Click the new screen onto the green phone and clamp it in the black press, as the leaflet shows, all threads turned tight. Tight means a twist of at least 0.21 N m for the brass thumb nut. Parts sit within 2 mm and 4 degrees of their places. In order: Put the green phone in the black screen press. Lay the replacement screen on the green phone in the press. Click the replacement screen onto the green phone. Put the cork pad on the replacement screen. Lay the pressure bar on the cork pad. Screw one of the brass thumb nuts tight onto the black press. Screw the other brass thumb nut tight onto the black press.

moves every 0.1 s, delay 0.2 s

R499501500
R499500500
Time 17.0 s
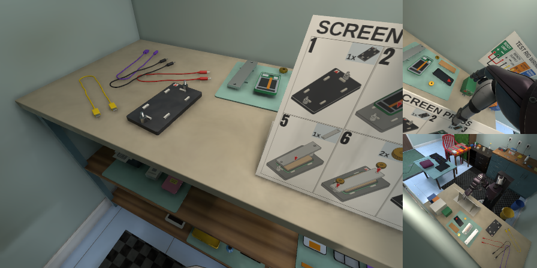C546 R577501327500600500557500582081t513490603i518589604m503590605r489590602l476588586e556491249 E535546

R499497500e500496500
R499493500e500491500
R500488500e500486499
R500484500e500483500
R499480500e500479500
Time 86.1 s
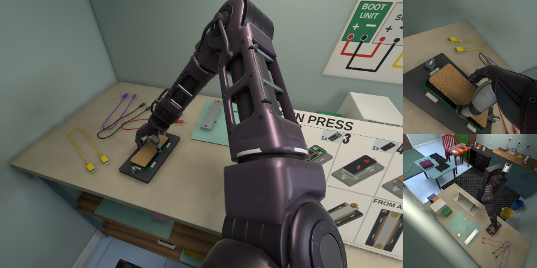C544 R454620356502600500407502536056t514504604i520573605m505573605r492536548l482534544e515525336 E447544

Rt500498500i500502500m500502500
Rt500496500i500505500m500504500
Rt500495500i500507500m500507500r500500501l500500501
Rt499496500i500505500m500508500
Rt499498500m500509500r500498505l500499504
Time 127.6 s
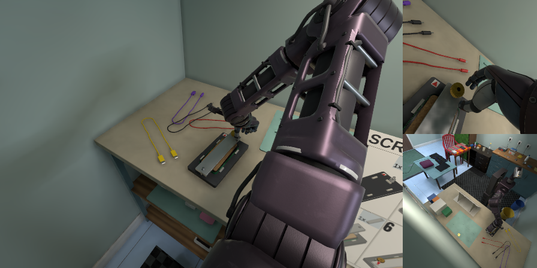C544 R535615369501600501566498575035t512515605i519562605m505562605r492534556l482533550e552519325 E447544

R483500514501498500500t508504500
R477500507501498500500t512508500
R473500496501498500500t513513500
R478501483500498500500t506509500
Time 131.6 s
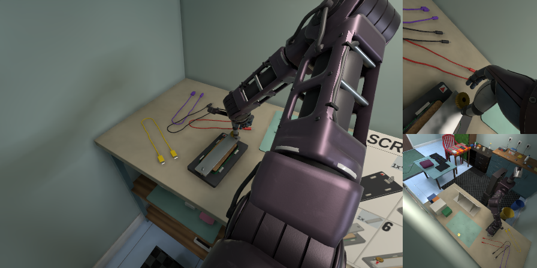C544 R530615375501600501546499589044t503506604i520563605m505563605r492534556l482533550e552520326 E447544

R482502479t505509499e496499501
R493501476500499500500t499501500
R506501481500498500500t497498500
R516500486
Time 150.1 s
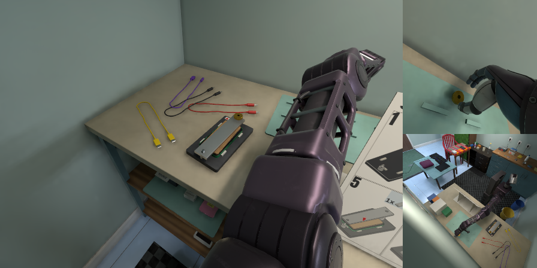C544 R625596394502600503567496574042t512512604i520567605m505567605r492534555l482533549e561544329 E447544

R498503499500498500500t500501500
R496509499500493500500t501509500i500496500m500497500
R494515499500488500500t500501500i500499500m500500501
R496518499500490500500t501511499i500494500m500495500r500500499
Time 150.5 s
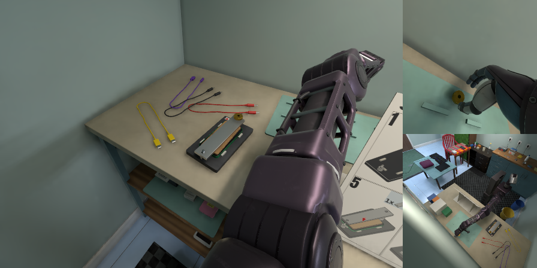C544 R624597394502600503566497575042t512512604i520567605m505567605r492534555l482533549e561544329 E447544

R497515499t500497500i500500501m500499500r500499500
R499509499i500501500
Ri500502500r500500501
hold
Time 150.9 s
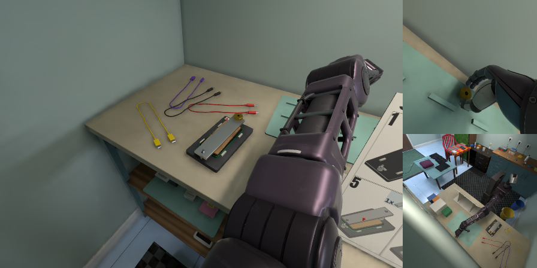C544 R623603394502600503557497582031t513520604i520563605m505563605r492534555l482533549e563546328 E447544

hold
Rt500507500i500493500m500493500l500499501
Rt500502500i500499500m500499500
Rt500509499i500496499m500497499r500500499l501500499
Rt500504500i500495500m500495500r500500499l501500500
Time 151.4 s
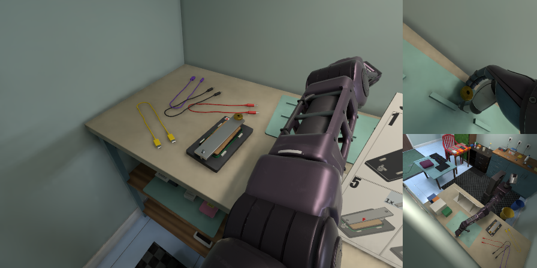C544 R623604394502600503557497582036t513515604i520564605m505563605r492534556l482533550e563546328 E447544

Ri500495500m500496500r500499500
Rt500497501m500497501r500500501
Rt500499500i500499500m500501500
Rt500506499i499497499m500497499r500500499l500500499
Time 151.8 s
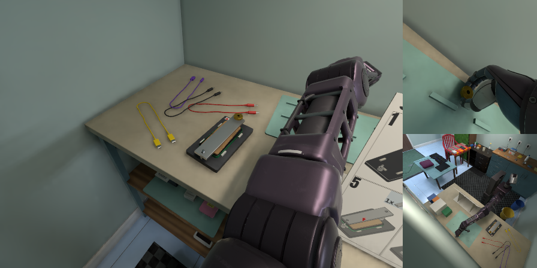C544 R623604394502600503557497582024t513521604i520558605m505558605r492534555l482533550e563546328 E447544

Rt501514497i499494499m500494498r500500497l500500498
Rt501515496i499493498m500493498
Rt501510498i500494499m500495499l501500498
Rt501511497i499493498m500494498r500500498l501500498
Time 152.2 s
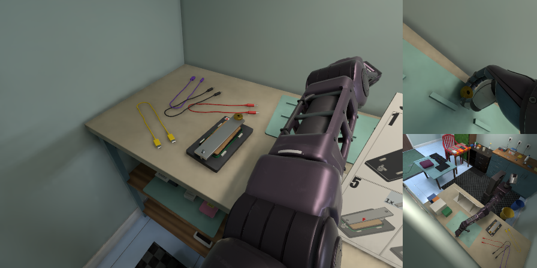C544 R623604394502600503557497582022t513522604i520557605m505557605r492534555l482533549e563546328 E447544

Rr500500498
Rt501512497i499493498r500500498l500500498
Rm500494498r500500498l500500498
Rt501513496r500500498
Ri499493498r500500498l500500498
Rt501514496r500500498l500501498
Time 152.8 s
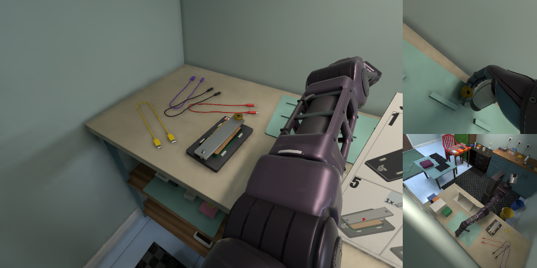C544 R623604394502600503557497582021t513522604i520556605m505556605r492533551l483533545e563546328 E447544

R499498499i499492498m500493498r500501498
R499491499t501514496
R499482499l500501499
R499475499t501515496r499501499
R499474499
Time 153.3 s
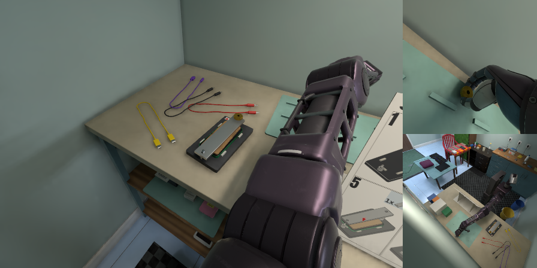C544 R623602394502600503557497582021t513523604i520556605m505556605r492534548l482534543e563545328 E447544

R499482499t501516496m500492497l500501500
Rt501516495r500501499
Ri498491498
hold
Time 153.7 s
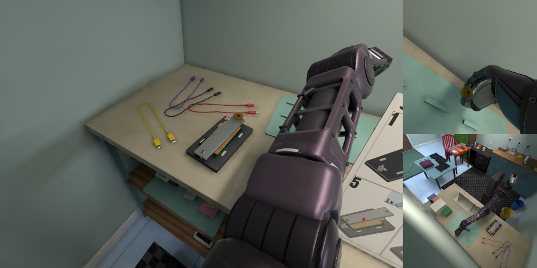C544 R623594394502600503557497582021t513523604i520556605m505556605r491535547l482535543e562541328 E447544

hold
R499499499
R499494499e500494500
R499486500e500487500
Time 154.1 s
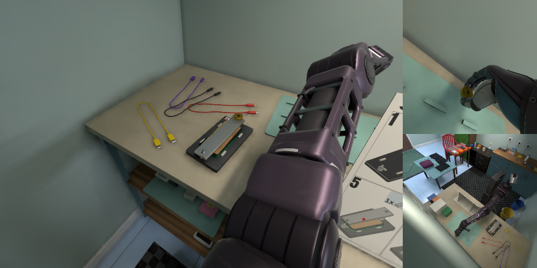C544 R623593394502600503557497582021t513523604i520556605m506556605r492536547l482535543e562541328 E447544

R499479499e500479500
R499474499e500476500
R499471499e500474500
R499471499e500474500
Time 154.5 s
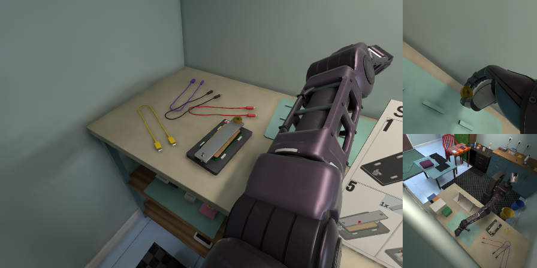C544 R623593394502600503557497582021t513523604i520556605m506556605r492536547l482535543e561541328 E447544

R499473499e500474500
R499475499e500475500
R499475500e501475500
R499476500e501476500
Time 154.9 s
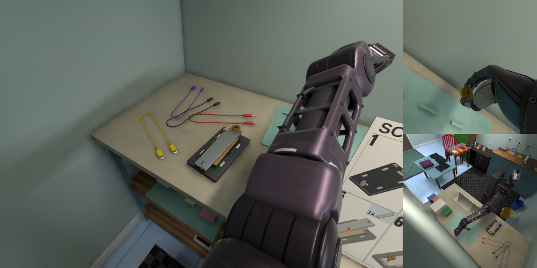C544 R623592394502600503557497582021t513523604i520556605m506556605r492536547l482535543e561541328 E447544

R499475499e500475500
R499475499t502516495i499491497m499492497r500501500e500475500
R499475499e500475500
R499475499e500475500
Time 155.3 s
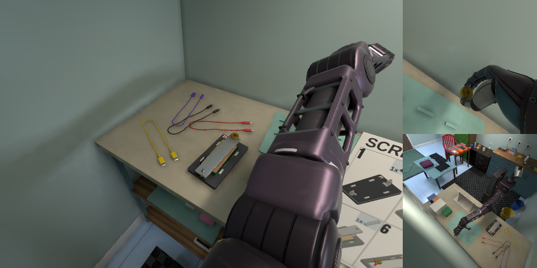C544 R623592394502600503557497582021t513523604i520556605m506556605r492536547l482535543e561541328 E447544

R499478499e500476500
R498483499e501479500
R499491499e501488500
Re500497500
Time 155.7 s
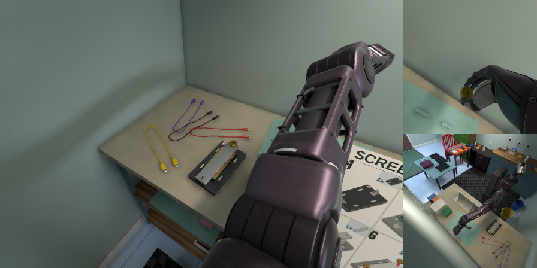C544 R623592394502600503557497582020t513523604i520555605m505556605r492536547l482535543e561541328 E447544

R499499499
hold
hold
hold
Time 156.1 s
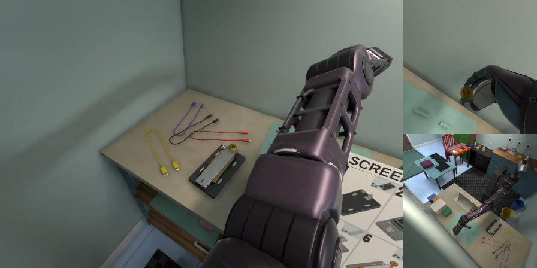C544 R623594394502600503557497582020t513523604i520555605m505556605r492536547l482535543e561542328 E447544

R488502491499497500500
R475505483498494499500
R461507474497491499500
R453509468496490499500
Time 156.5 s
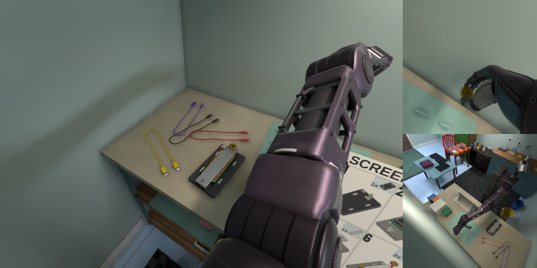C544 R622594393502600502556497583020t513523604i520555605m505556605r492536547l482535543e560539328 E447544

R450511465495489499500
R449511464495488499500
R450511465495488499500
R450511465495488500500
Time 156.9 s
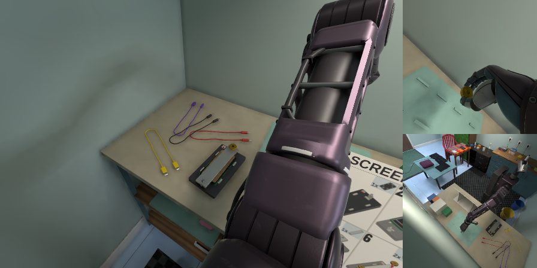C544 R606597382504600499545500589020t513523604i520555605m505556605r492536547l482535543e553519324 E447544

R450512465495487500500
R450512465495486500500
R449512467496483500500e528498465
R447513468496480500500
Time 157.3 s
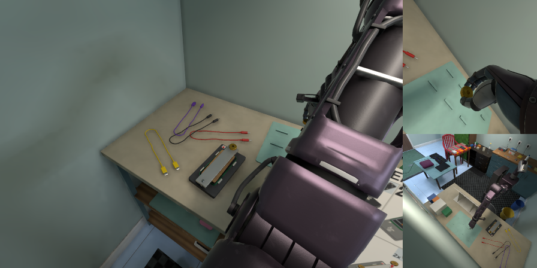C544 R587601368506600493530505595020t513523604i520555605m505556605r492536547l482535543e561507309 E447544

R447513470497477501500
R447514471497473501500
R447514474497470502500
R448513476498468503500
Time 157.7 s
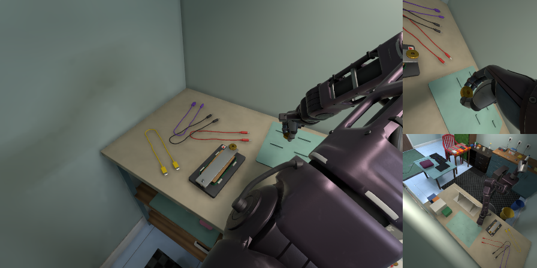C544 R568606356509599491505509599020t513523604i520555605m505556605r492536547l482535543e572508297 E447544

R450513479498466503500
R454512481499465503500
R457512484499466504500
R459510487499466504500
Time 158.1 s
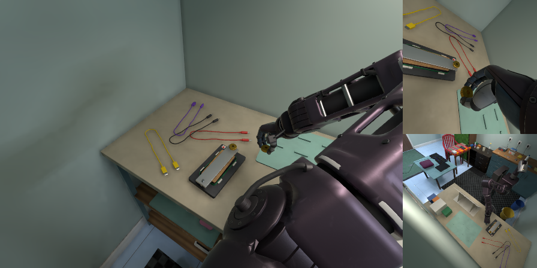C544 R548611347510599492464511593020t513523604i520555605m505556605r492536547l482535543e575511296 E447544

R462510489499466504500
R464510490500466504500
R465510490500467505500
R465509491500467505500
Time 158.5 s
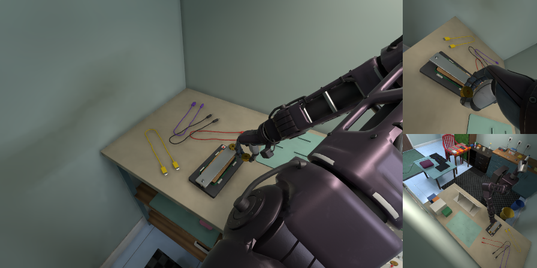C544 R532614341509599495426510566020t513523604i520555605m505556605r492536547l482535543e573514303 E447544

R465509491500466505500
R465509491500466504500
R466509491500467504500
R465510491500466504500
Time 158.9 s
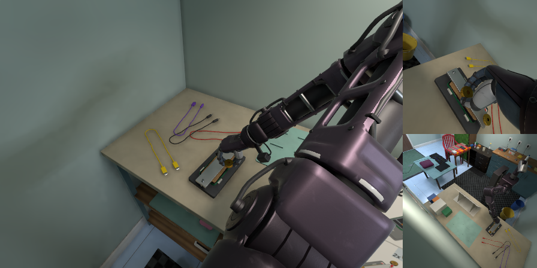C544 R519618338504600498404504527020t513523604i520555605m505556605r492536547l482535543e568518313 E447544

R466511491500467505500
R469514492500470504500
R479518494500480503500
R489521497
